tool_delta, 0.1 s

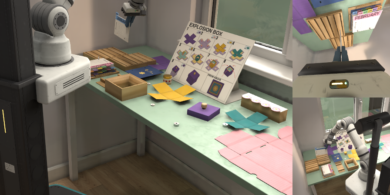R -77 503 2066, -30 88 38, -85 -7 -53, 3. Base. Camera 713, 1 40 92, 100 -3 0

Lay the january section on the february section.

R498519498497489517497 B500500500
